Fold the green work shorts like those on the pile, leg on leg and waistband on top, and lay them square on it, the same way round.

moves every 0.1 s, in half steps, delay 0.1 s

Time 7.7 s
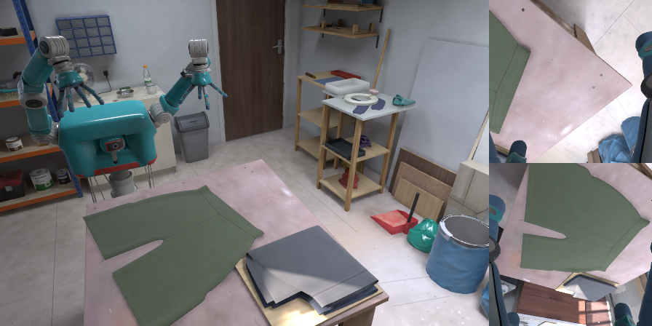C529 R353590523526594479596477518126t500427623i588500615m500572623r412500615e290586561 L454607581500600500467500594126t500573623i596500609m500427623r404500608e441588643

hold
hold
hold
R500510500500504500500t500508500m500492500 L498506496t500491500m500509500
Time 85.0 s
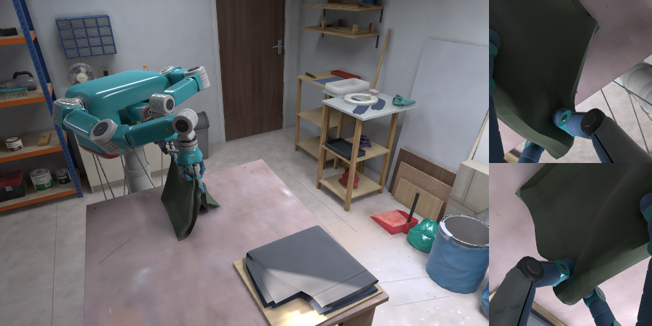C529 R450642487500600499586501550001t500497620i575500621m500512619r419500620e381607503 L423644534500600499414500449002t500489616i576500621m500473620r419500620e445586603

R498462501e502466504 L498462501e500466500
R498458501e502464504 L499458503e500462500
R499458503e501464502 L497458503e500462500
R498462501e501468502 L498462501e500466500
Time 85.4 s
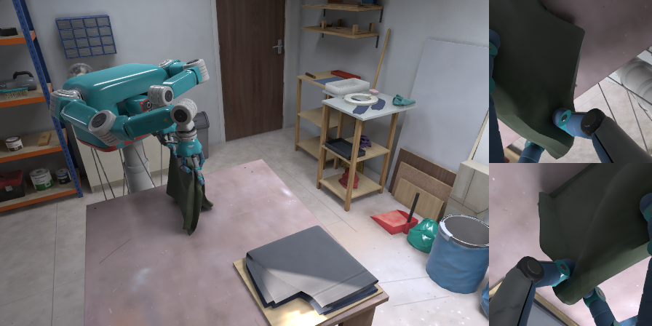C529 R450635486500600500586501551001t500497620i575500621m500512619r419500620e382601503 L423636534500600499414500449002t500489616i576500621m500473620r419500620e445580603

R498460501e501466502 L498460501e500464500
R498460501e501464502 L498458501e500464500
R498460501e501466502 L499460503e500464500
R497462503e501470502 L497464503e500468500
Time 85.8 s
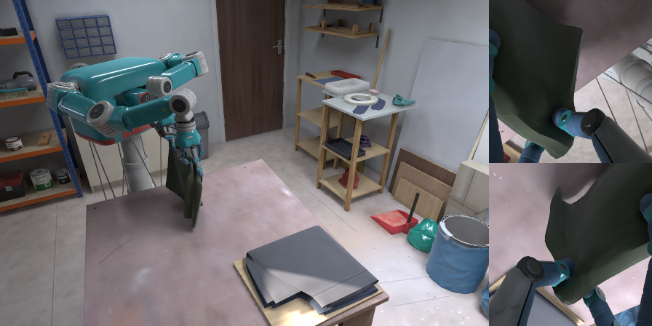C529 R450627486500600500586501550001t500497620i575500621m500512619r419500620e382591504 L423628534500600499414500450002t500489616i576500621m500473621r419500620e444571603

R497464503e501470502 L498466501e500468500
R498458501e501464502 L498458501e500462500
R498456501e502462504 L499456503e500462500
R499456503e502464504 L497456503e500462500
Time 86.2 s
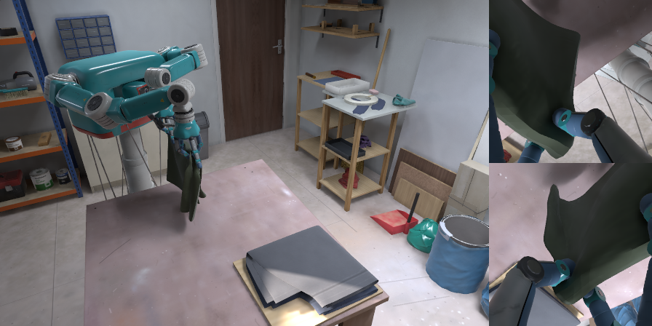C529 R450620486500600500586501551001t500497620i575500621m500512619r419500620e382586504 L423621534500600499414500450002t500489616i576500621m500473621r419500620e444565603

R499460503e502468504 L496462502e500464500
R498464501e501470502 L498466501e500466500
R498474501e498476501 L498474501e502472499
R498486501e499488503 L499484503
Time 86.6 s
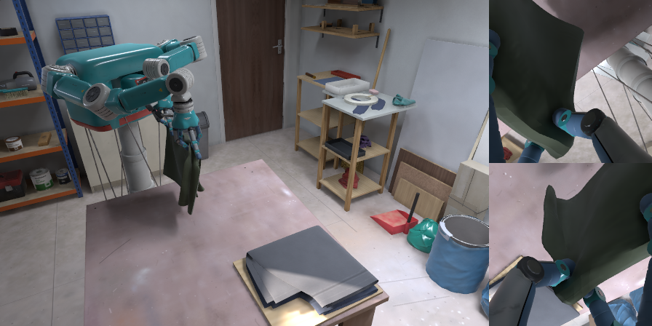C529 R450613487500600500586501551001t500497620i575500621m500512619r419500620e382579505 L423614534500600499414500449002t500489616i576500621m500473621r419500620e444557603

hold
hold
hold
L496494502
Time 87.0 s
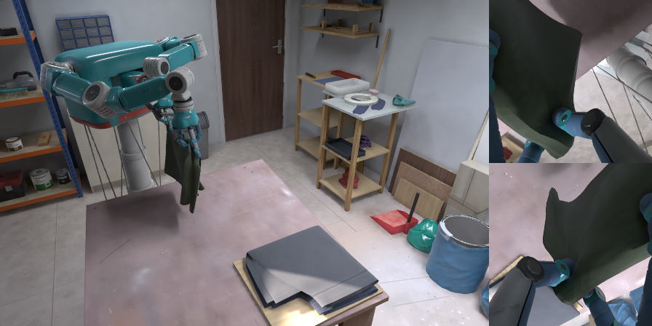C529 R450612486500600500586501551001t500497620i575500621m500512619r419500620e382577505 L423613534500600499414500449002t500489616i576500621m500473621r419500620e445555603

hold
hold
hold
hold
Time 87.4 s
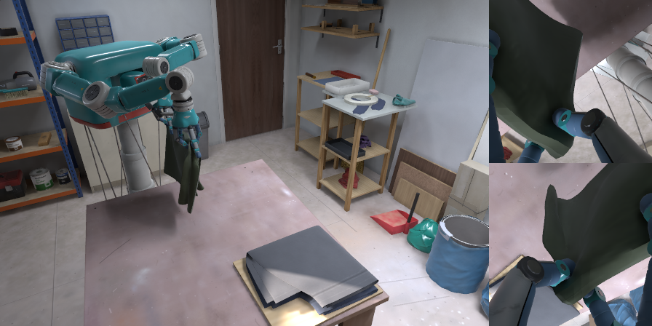C529 R450612486500600500586501551001t500497620i575500621m500512619r419500620e382577505 L423613534500600499414500449002t500489616i576500621m500473621r419500620e445555603

hold
hold
hold
hold
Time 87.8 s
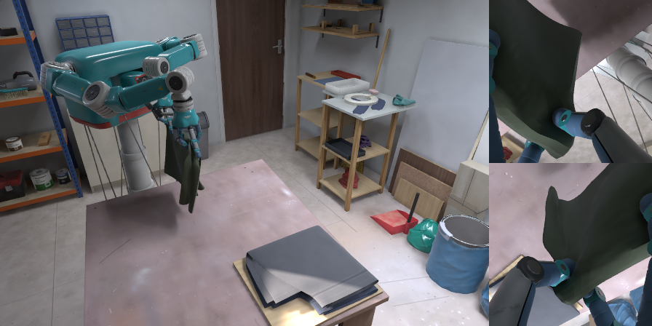C529 R450612486500600500586501551001t500497620i575500621m500512619r419500620e382577505 L423613534500600499414500449002t500489616i576500621m500473621r419500620e444555603

hold
hold
hold
hold
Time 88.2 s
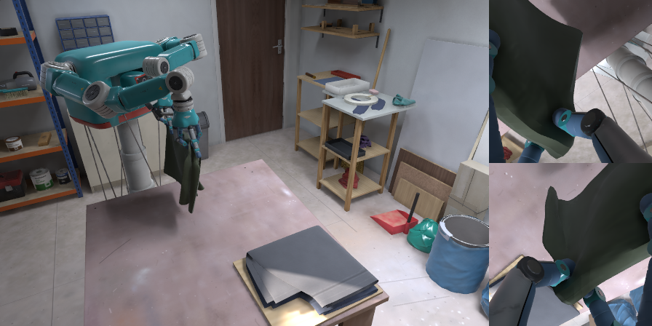C529 R450612486500600500586501551001t500497620i575500621m500512619r419500620e382577505 L423613534500600499414500449002t500489616i576500621m500473621r419500620e444555603

hold
hold
hold
B500500501
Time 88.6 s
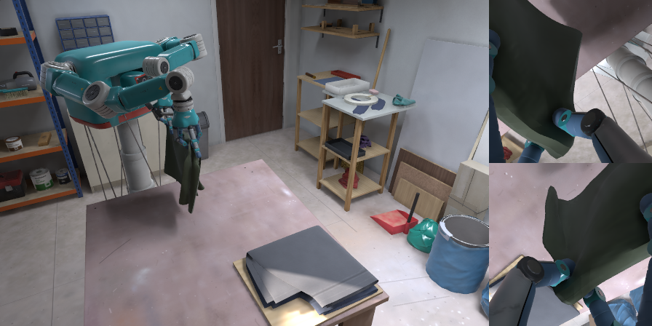C529 R450612486500600500586501551001t500497620i575500621m500512619r419500620e382577505 L423613534500600499414500449002t500489616i576500621m500473621r419500620e444555603

B500500506
B499500515
B498500526
R498494505 B498501535
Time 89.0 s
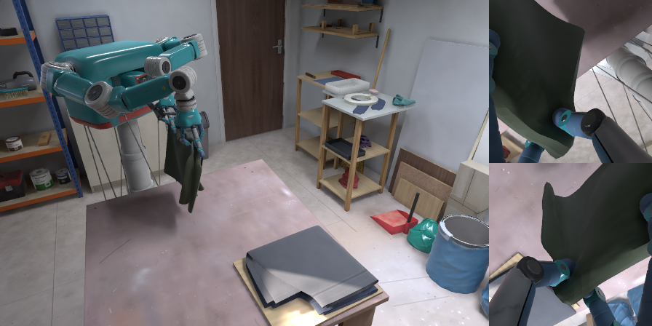C529 R454612490500600500584501554001t500497620i575500621m500512619r418500620e386577506 L425613536500600499416500446002t500489616i576500621m500473621r419500620e444555606

B498502543
R501496502 L501496502 B498504551
L503498501 B497505559
B497507565
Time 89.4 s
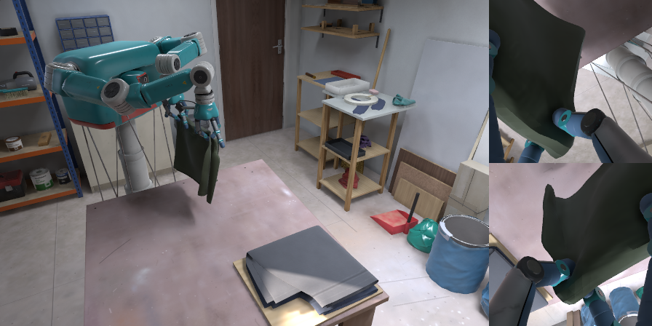C529 R467612502500600500577501564001t500497620i575500621m500512619r418500620e396577509 L433613545501600499423500436002t500489616i576500621m500473621r418500620e444555614

R499496503 L499498503 B497509571
R500496504 L499496503 B496512575
L501496502500498500500 B496514580
B496517586
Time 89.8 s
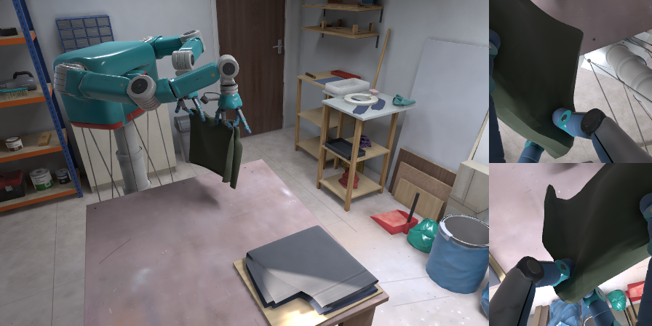C529 R488612530500600499561501580001t500497620i575500621m500512619r418500619e419577522 L445613563501600499440500420002t500489616i576500621m500473621r418500620e439555635

B497520585
B497523583
B496526578
B496529572
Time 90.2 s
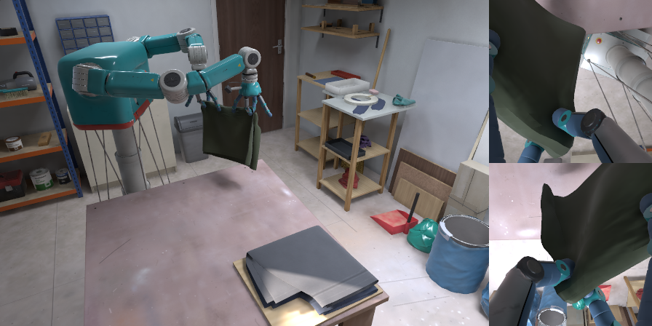C529 R503612561500600499541501591001t500497620i575500621m500512619r418500619e435577535 L454613584501600500459500409002t500489616i576500621m500473621r418500620e433555650

B496532572
B496535566
B495538555
B495541552
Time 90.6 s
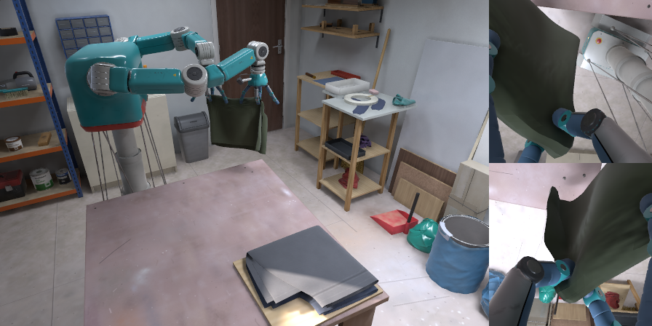C529 R511612592500600499521501598001t500497620i575500621m500512619r418500619e450577553 L458613604501600500479500402002t500488616i576500621m500473621r418500619e423555665

B495543549
L496496502500500500500 B496546538
B496548525
B496549517
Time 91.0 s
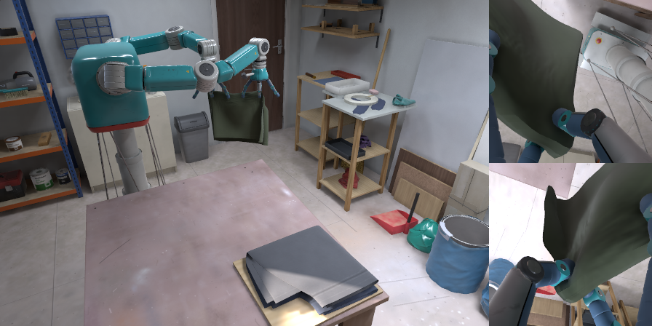C529 R513612615500600499506501600001t500497620i575500621m500512619r418500619e460577569 L459613618501600500494500400002t500488616i576500621m500473621r418500619e414555675

R499496492 B495550507
B496551503
B500551505
L499496503500500500500 B507551499
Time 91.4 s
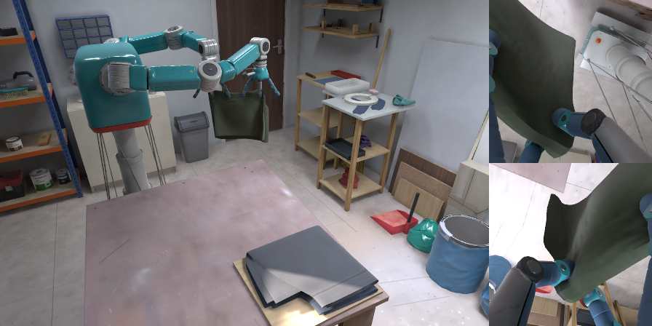C529 R513611620500600500502500600001t500497620i575500621m500512619r418500619e463577573 L459612621501600500498500400002t500488616i576500621m500473621r418500619e412555677

B515552484
B522551480
R499496494 L499496494 B529550478
B536550477
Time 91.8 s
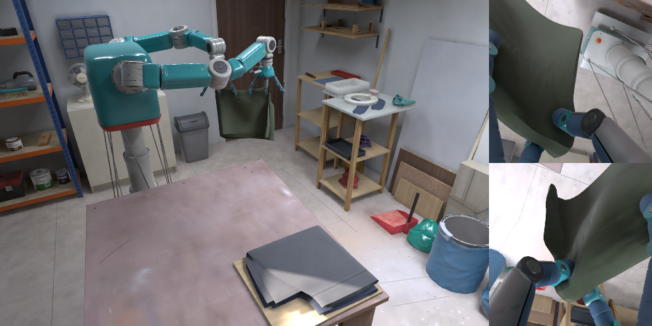C529 R522612626500600499501501600001t500497620i575500621m500511619r417500619e470577577 L468613627500600500499500400002t500488616i576500621m500473621r418500619e418555680

B542549477
R504500500 B548548477
B554547476
B558546476
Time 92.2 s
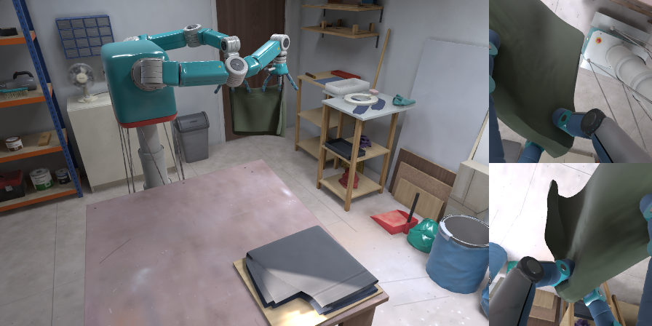C529 R540612633500600499501501600001t500497620i575500621m500511619r417500619e487577584 L485613635501600500499500400002t500488616i576500621m500473621r417500619e435555688

B562545476
B566543476
B569542476
B571541475
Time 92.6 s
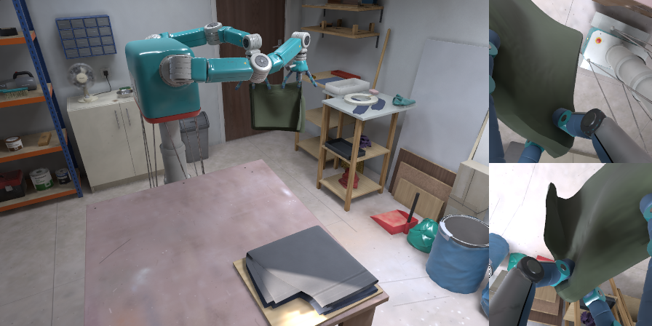C529 R565612645500600499501501600001t500497620i575500621m500511619r417500619e511577595 L510613646501600500499500400002t500488616i576500621m500473621r417500619e459555699

B572539475
B572538475
L497496497 B572537474
L497496497 B571535474
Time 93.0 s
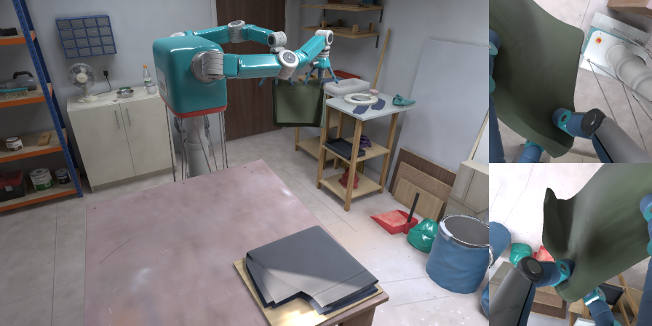C529 R598612659500600499501501600001t500497620i575500621m500511619r417500619e547577611 L543613660500600500499500400002t500488616i576500621m500473621r417500619e495555714

B570534474
B568533474
B564531474
B560530473
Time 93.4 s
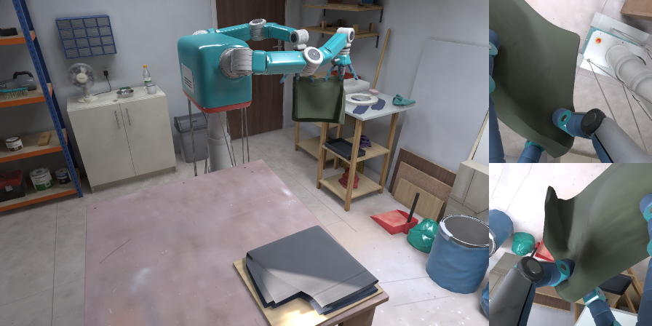C529 R625612671500600499501501600001t500497620i575500621m500511619r417500619e574577623 L570613672500600500499500400002t500488616i576500621m500473621r417500619e522555726

B557529473
B552528473
B546527473
B541526473
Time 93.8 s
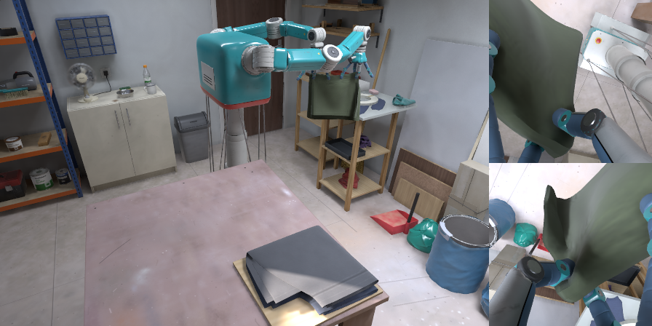C529 R644612680500600499501501600001t500497620i575500621m500511619r417500619e590577630 L589613681500600500499500400002t500488616i576500621m500473621r417500619e539555734

R494494496 B535526473
B528525473
B521525473
B514525473
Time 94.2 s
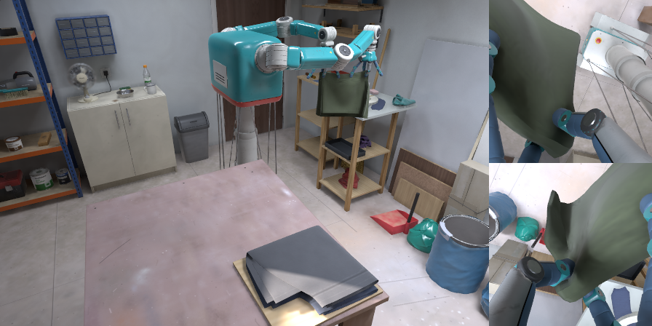C529 R657612685500600499501501600001t500497620i575500621m500511619r417500619e605577636 L602613686500600500499500400002t500488616i576500621m500473621r417500619e553555740

B507525473
B502524473
B502523481
L497496497 B506522486
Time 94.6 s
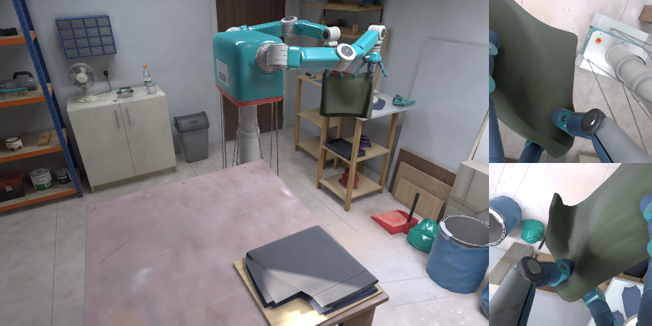C529 R660612678500600500506500600001t500497620i575500621m500511619r417500619e607577633 L605613682501600500494500400002t500488616i576500621m500473621r417500619e560555739

B510521477
B513521461
B517520446
R496494491502502499500 B521519435
